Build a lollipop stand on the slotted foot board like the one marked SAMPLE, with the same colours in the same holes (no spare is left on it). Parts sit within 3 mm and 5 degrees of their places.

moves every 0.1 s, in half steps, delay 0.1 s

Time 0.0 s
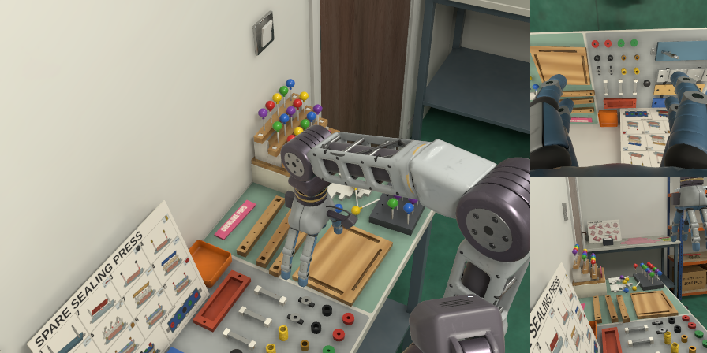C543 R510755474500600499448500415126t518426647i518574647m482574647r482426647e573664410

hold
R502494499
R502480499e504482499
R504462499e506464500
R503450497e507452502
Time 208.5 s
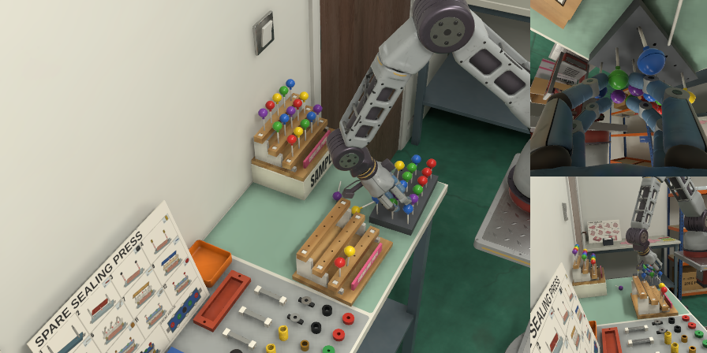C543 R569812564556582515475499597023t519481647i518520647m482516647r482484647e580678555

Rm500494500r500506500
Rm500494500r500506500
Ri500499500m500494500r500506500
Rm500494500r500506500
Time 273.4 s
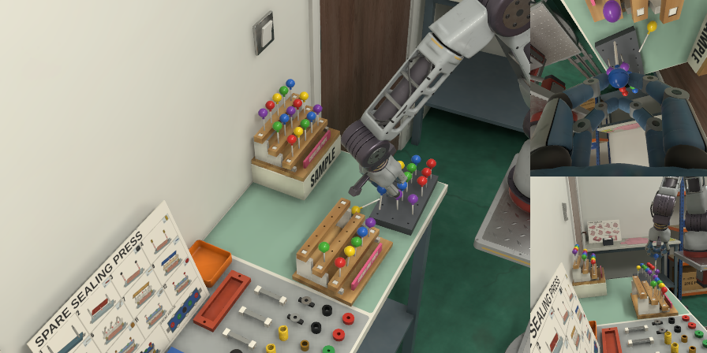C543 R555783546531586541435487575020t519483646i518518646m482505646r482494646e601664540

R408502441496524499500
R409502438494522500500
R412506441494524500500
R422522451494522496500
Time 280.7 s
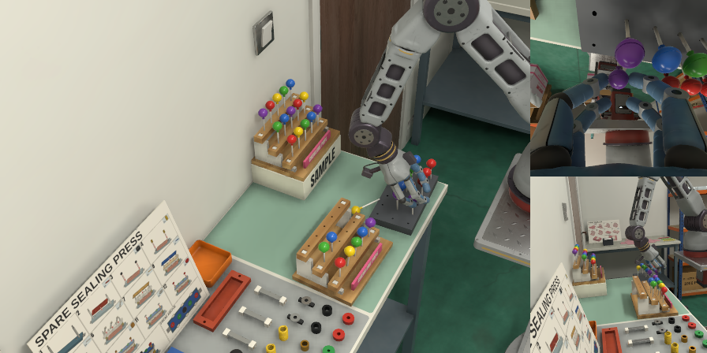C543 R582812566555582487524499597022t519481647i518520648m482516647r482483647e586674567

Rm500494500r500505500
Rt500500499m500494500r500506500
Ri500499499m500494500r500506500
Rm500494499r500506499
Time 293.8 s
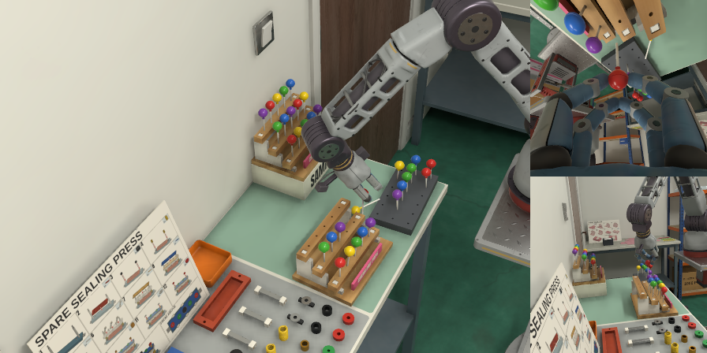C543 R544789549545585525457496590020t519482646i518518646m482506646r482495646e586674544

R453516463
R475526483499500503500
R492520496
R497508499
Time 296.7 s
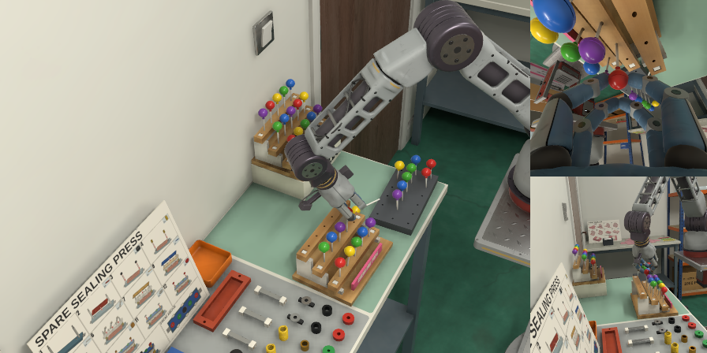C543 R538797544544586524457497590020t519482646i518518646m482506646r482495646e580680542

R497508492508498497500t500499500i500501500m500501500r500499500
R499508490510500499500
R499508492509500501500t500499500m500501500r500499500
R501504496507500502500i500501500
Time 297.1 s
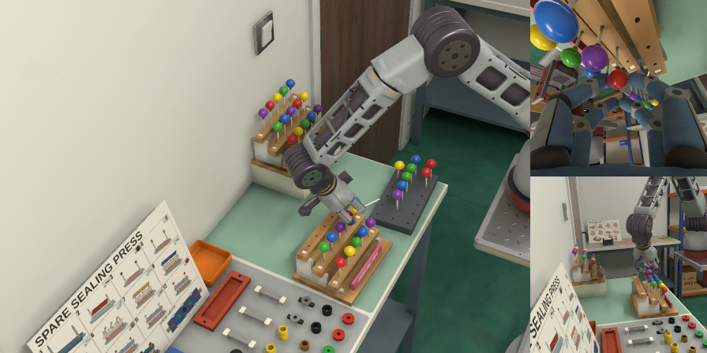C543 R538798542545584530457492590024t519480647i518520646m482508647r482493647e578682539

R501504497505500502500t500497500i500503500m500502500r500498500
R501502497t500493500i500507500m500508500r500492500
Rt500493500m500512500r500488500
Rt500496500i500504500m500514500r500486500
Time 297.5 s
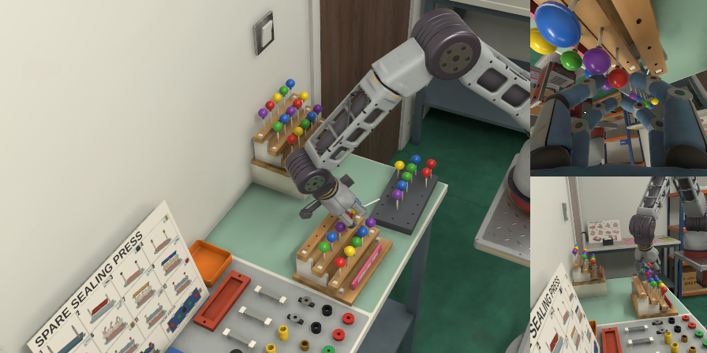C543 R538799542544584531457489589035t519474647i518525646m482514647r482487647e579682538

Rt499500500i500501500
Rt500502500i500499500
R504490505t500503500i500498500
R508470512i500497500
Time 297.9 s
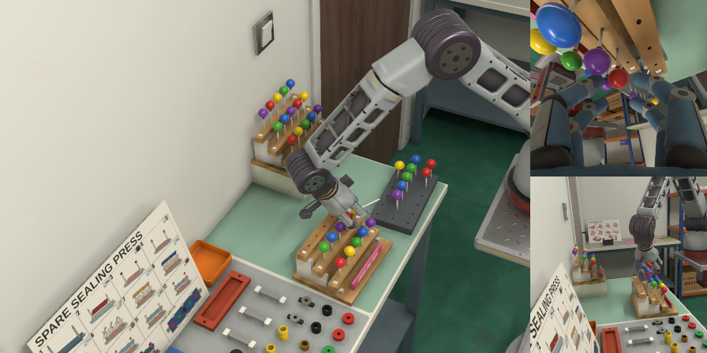C543 R538799542544584531457489589035t518475647i518526646m482523647r482477647e579682538

R522468535499504498500
R543486563498510494500t500501500
R558508588497516491500
R563514597497518491500
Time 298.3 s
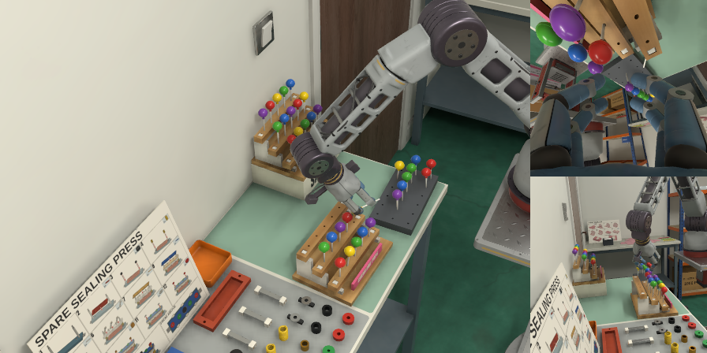C543 R547796555549583526463492593031t518477647i518523646m482523647r482477647e583677545

R564514599497520492500
R564514599498520494500
R563514597496522495500
R563514597497524497500
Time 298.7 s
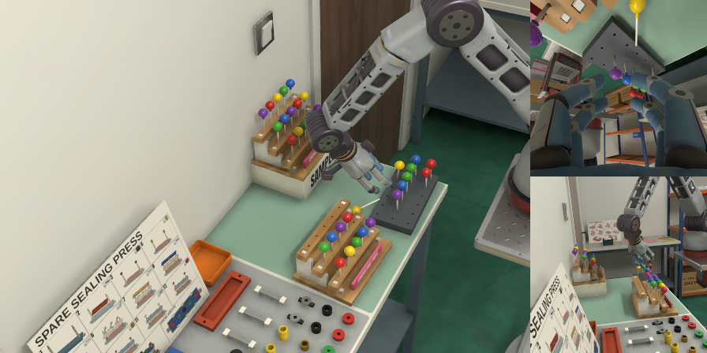C543 R558798572555581518475495597031t518477647i518523646m482523647r482477647e585674558

R564512599497526497500
R564514599497526499500
R562514593496528499500
R559514585496526501500
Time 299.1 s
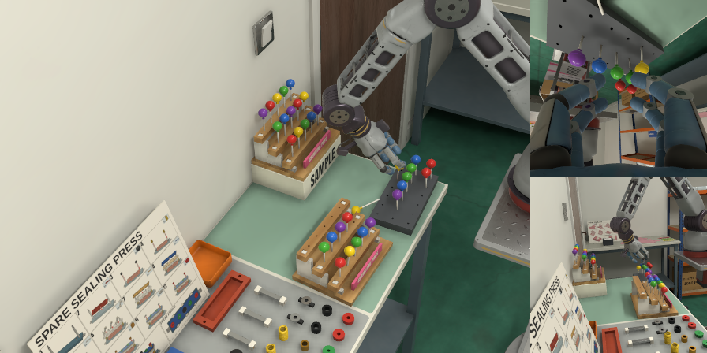C543 R573801593558581503496499600031t518477647i518523646m482523647r482477647e589673574

R544518567499520503500
R526528540501512502500
R510528516
R501518504
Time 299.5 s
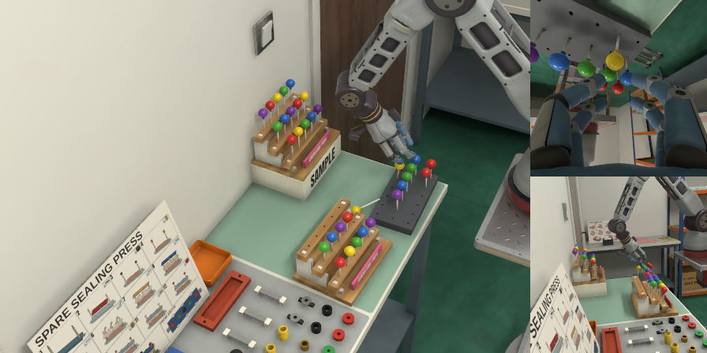C543 R577806600558582498504500600031t518477647i518523646m482524647r482477647e589675582

hold
hold
hold
R502512495
R505524490
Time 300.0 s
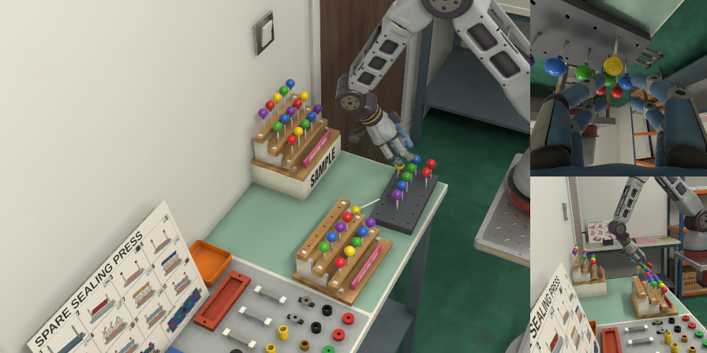C543 R577806600557582499504499600031t518477647i518523646m482524647r482477647e589675582

R506530492
R502524495
R500514500
R500506500
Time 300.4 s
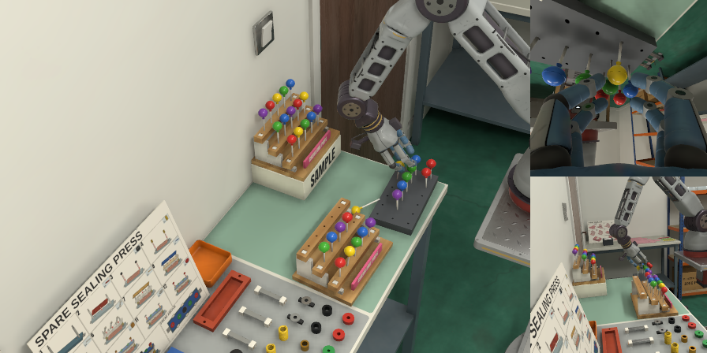C543 R578811599558582499504499600031t518477647i518523646m482524647r482477647e586678583

hold
Rt500502500i500499500m500498500r500502500
Rt500505500i500496500m500495500r500505500
Rm500495500r500505500
Rt500505500i500496500m500495500r500505500
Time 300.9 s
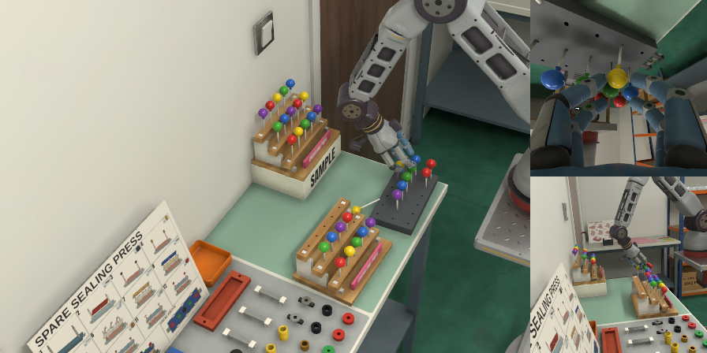C543 R578812599557582499504499600026t518480647i518521646m482521647r482479647e586678583

Rt500505500i500495500m500495500r500505500
Rt500499500i500501500m500495500r500505500
Rt500499500m500495500r500505500
Rm500495500r500505500
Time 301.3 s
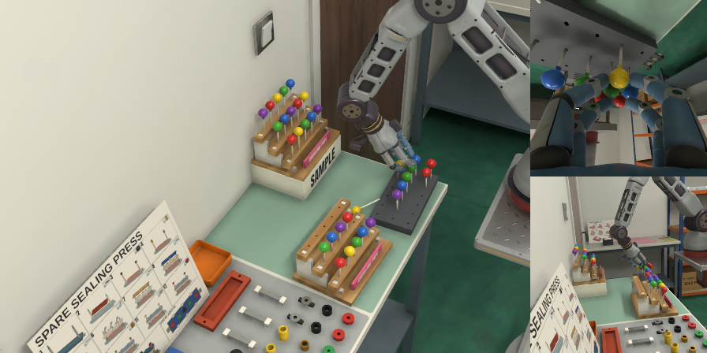C543 R578812599557582499504499600024t518481647i518521647m482515647r482485647e586678583

Rm500495500r500506500
Ri500499500m500494500r500506500
Rm500494500r500506500
Rm500494500r500506500
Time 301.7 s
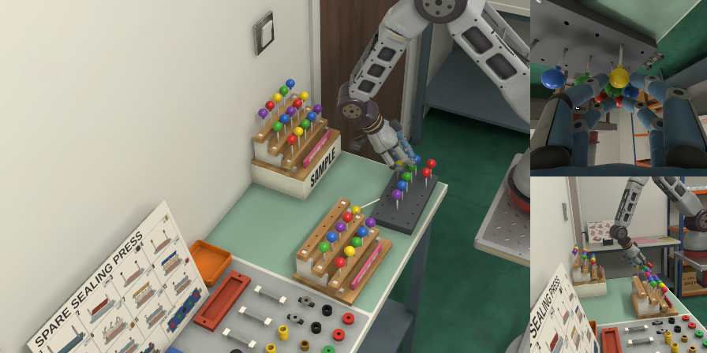C543 R578812599558582499504499600025t518481647i518521647m482509647r482490647e586678583

Rt500504499i500496499m500496498r500505498
Rt500509497i500489497m500491495r500509495
Rt500512495i500484494m500486492r500514492
Rt500508497i500488496m500490495r500510495
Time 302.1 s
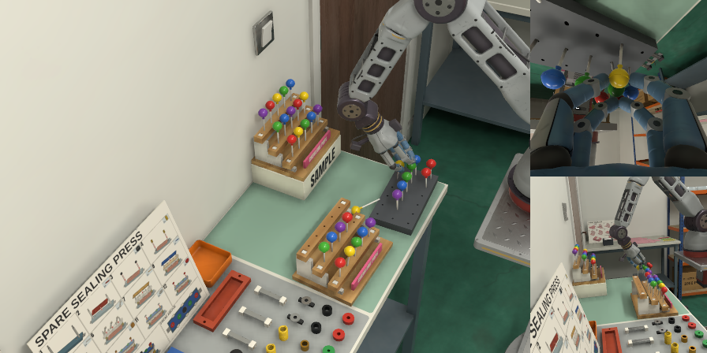C543 R578812599557582499504499600021t518483646i518520647m482506646r482494646e586678583

Rt500505499i500493498m500495498r500506498
Rt500504499
hold
Rt500506498i500491498m500493497r500507497
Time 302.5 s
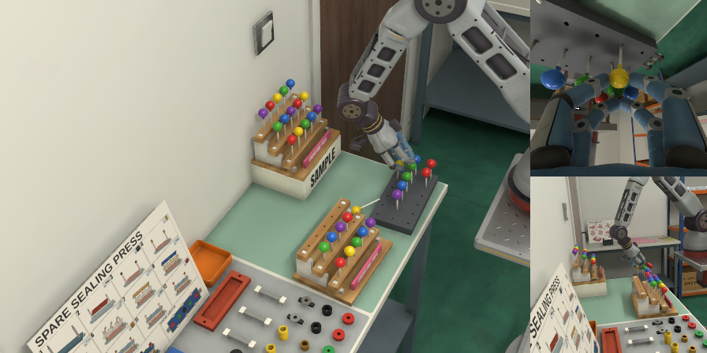C543 R578812599557582499504499600021t518483647i518520647m482506646r482494646e586678583

Rt500508498i500490497m500491496r500509496
Rt500508497i500489496
R499488498
R496468495t500505499i500493498m500494498r500506498
R484454478498494501500
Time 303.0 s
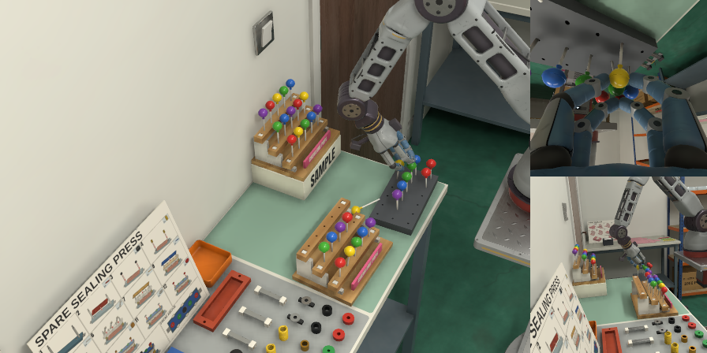C543 R578808598557582499504499600021t518483647i518520647m482506646r482494646e587676582

R462458452497484497500
R448466429496476495500t500505498r500506497
R441470421496472495500
R442470418495474498500m500494497
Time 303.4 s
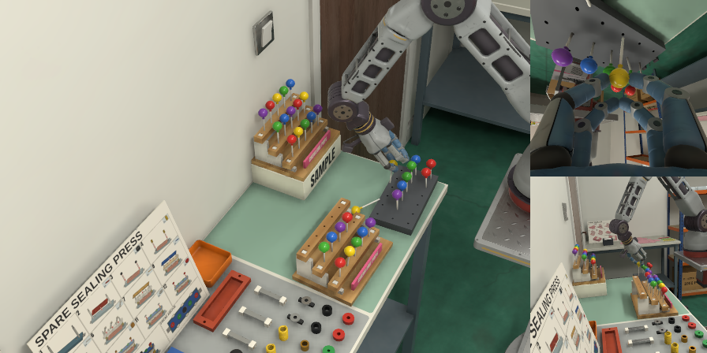C543 R569801587559581505489501599021t518483647i518520647m482506646r482494646e587674571

R440472417495474498500
R440472419495476498500t500506497i500491497m500493496r500507496
R440470419495478498500t500505498i500492497m500494497r500506497
R440470419496478499500i500492498
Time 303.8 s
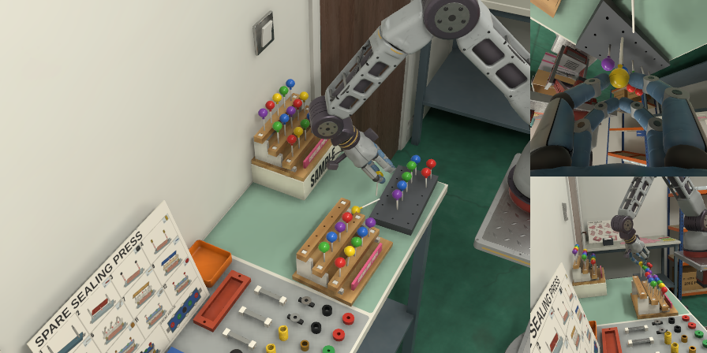C543 R557796571559580513472505596021t518483646i518520646m482506646r482494646e584675559

R440472419496480499500
R444474422496482499500i500493498
R449476431496484499500t500506498i500492497
R462488445496488501500t500505499
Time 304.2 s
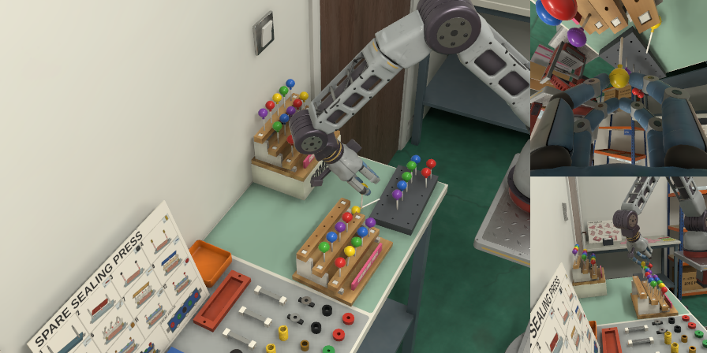C543 R546790556557580518460507591021t518483647i518520647m482506646r482494646e582677550

R479510469498494501500i500493498
R492520488t500506498i500492498
Rt500506498i500493498
hold
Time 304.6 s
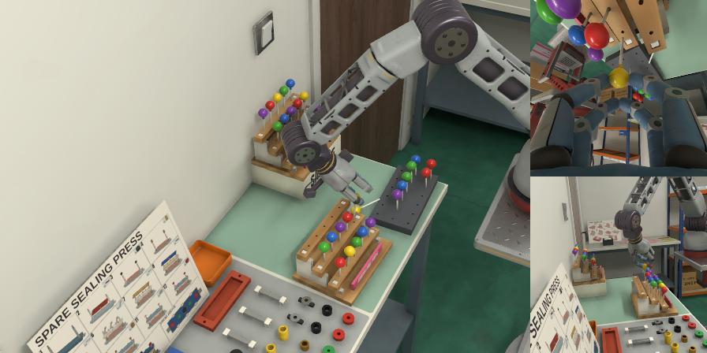C543 R543792551556581519457508590021t518483647i518520647m482506646r482494646e579680547

Rt500505498
hold
R500502500
R497508499
R495512498
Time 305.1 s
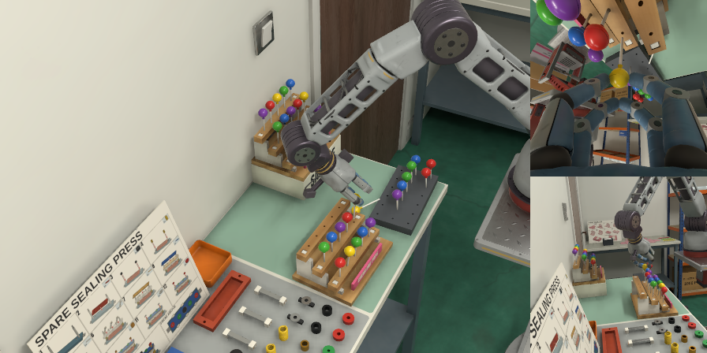C543 R543793551556581519457508590021t518483647i518520647m482506646r482494646e579680547

R497512499
hold
hold
R500502500
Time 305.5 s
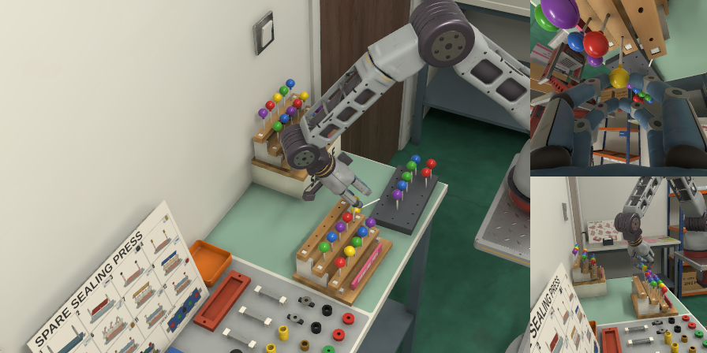C543 R543794551556581519457508590021t518483647i518520647m482506646r482494646e578681547

hold
hold
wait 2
R503502501
R504502501
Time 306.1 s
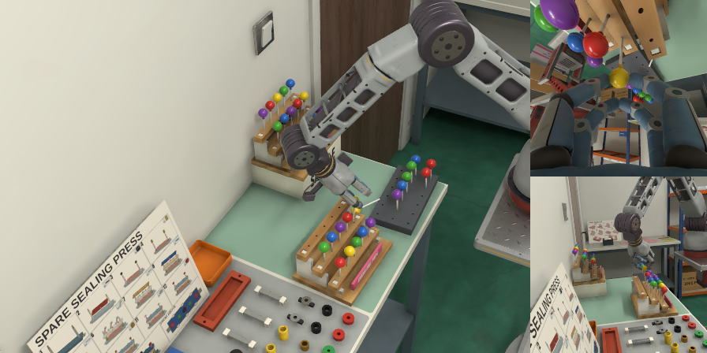C543 R543795551556581519457508590021t518483647i518520647m482506646r482494646e578681547

R505504502
R503504501
R501506502
R500506500
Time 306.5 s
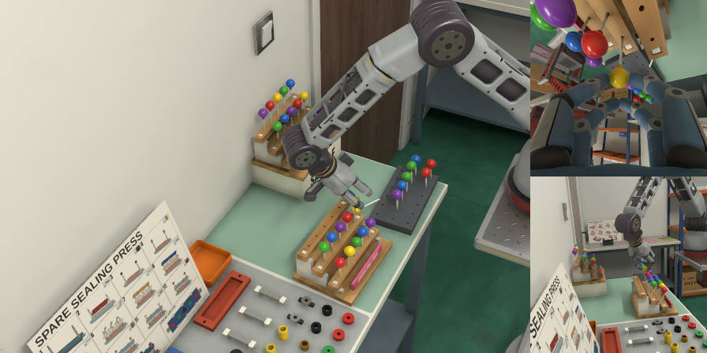C543 R543795552556581519457508590021t518483647i518520647m482506646r482494646e578681547

R500508500
R499508498502498499500t500503499i500496499m500497499r500503499
R498508494506498500500t500499500i500499500m500499500r500501500
R499506492509498501500i500501500m500501500r500499500
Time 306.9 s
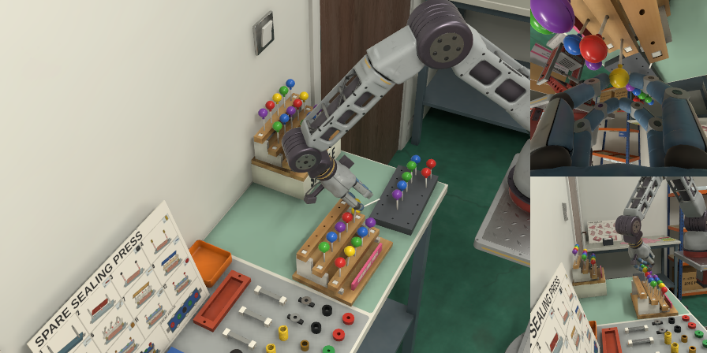C543 R543797551556580522457506590023t518482647i518520647m482507646r482493646e577682546

R501506491509500501500t500499500
R501506491509500501500i500501500m500501500r500499500
R500506494507500502500t500499500i500501500m500501500r500499500
Rt500496500i500505500m500505500r500495500
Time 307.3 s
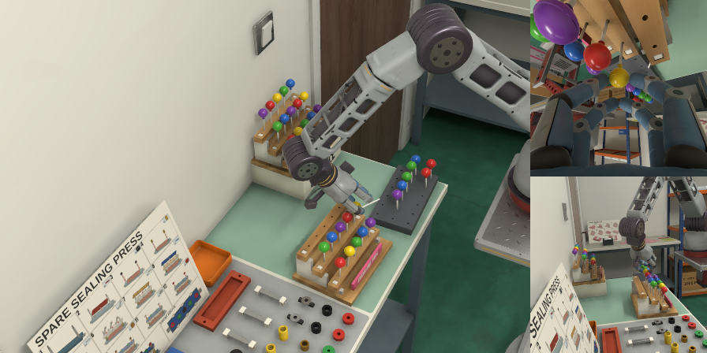C543 R543798550555579526456501590025t518481647i518521647m482508646r482492646e577683544

Rt500493500i500507500m500512500r500488500
Rt500495500m500514500r500486500
Rt500498500i500502500
Rt500501500i500499500r500493501
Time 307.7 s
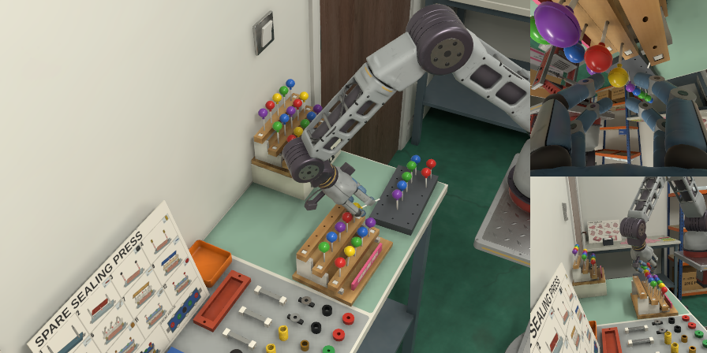C543 R543798550555579526456500590037t518475647i518528647m482520646r482480646e577683544

R500498500i500498500
R505482502502498499500i500497499m500502500r500498500
R511468509503494501500i500497500
R536478526504478505500
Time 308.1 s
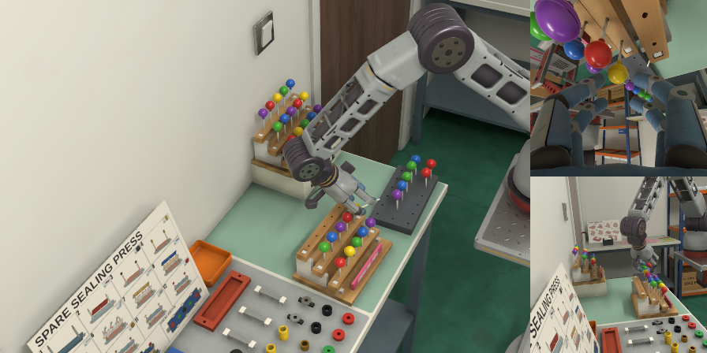C543 R544795550554579528455499589033t518476647i518525646m482523646r482477647e579681544

R558502546506462504500
R575520559506452504500
R576524563503450503500
R579522564498452501500
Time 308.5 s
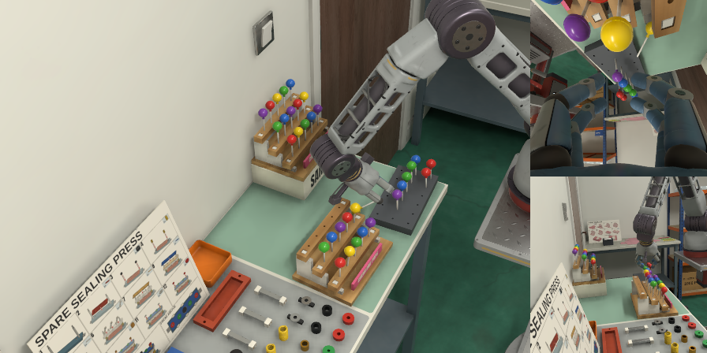C543 R557797562541580544431495572032t518476647i518524647m482524646r482476647e588672544

R576524563496454499500
R568524557495458498500
R558524546493466498500
R536526530495480498500
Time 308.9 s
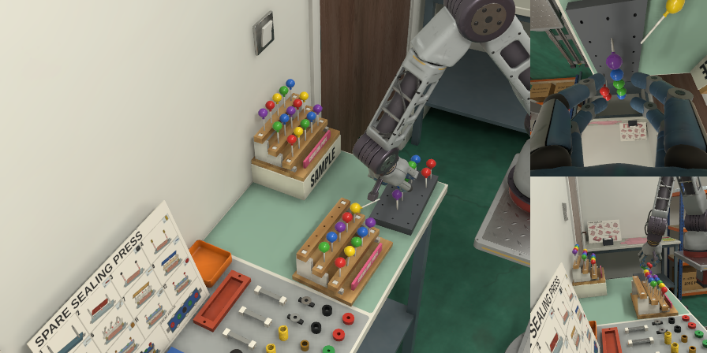C543 R570802573528581551413499550032t518476647i518524647m482524646r482476647e595667547

R517528513
R503522501
hold
hold
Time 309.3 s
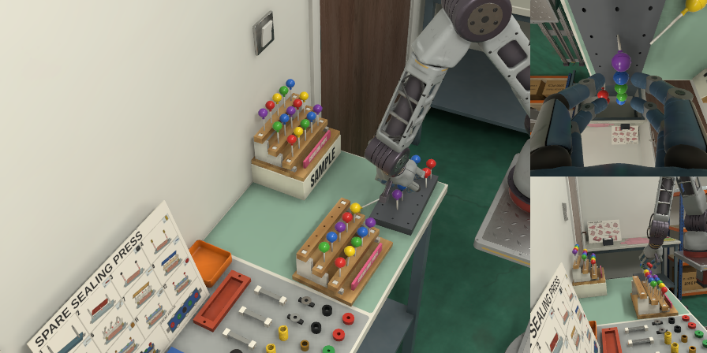C543 R573806575527582551412500547032t518476647i518524647m482524646r482476647e593668548

hold
R496512501
R492524501498502501500
R492530501
R496524499
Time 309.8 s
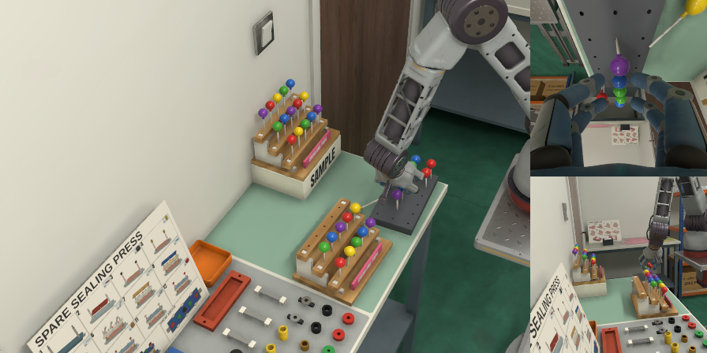C543 R572809575527582550412500548032t518476647i518524647m482524646r482476647e590670548

R498516501
hold
hold
Rt500503500i500498500m500499500r500502500
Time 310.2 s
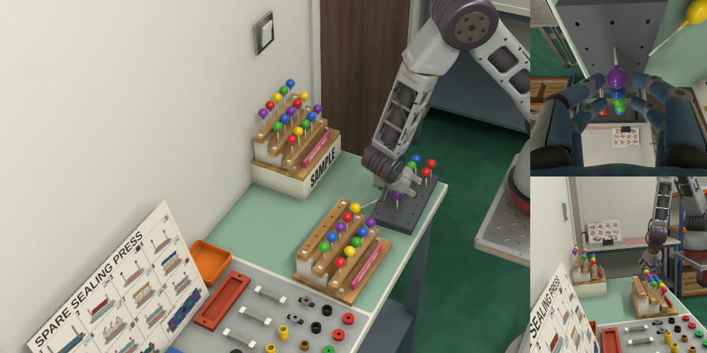C543 R571812575527582550412500548032t518476647i518524647m482524646r482476647e588672548

Rt500506500i500495500m500496500r500505500
Rt500506500i500495500
Rt500506500i500495500m500496500r500505500
Ri500498500m500496500r500505500
Rt500501499i500499499m500496500r500505500
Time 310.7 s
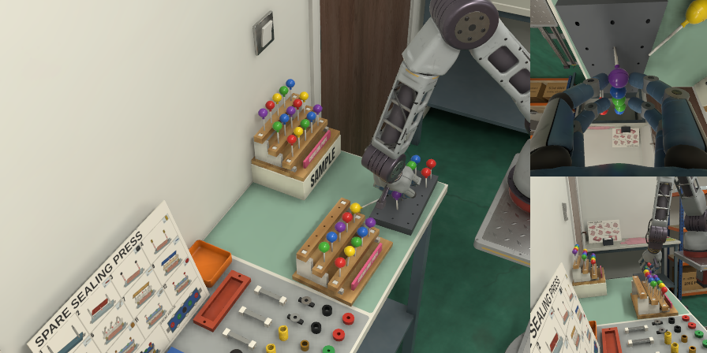C543 R571812575527582550412500548022t518482647i518520647m482520646r482481647e588672548

Ri500499499m500496500r500505500
Rm500496500r500505500
Rm500496500r500505500
Ri500499500m500496500r500505500
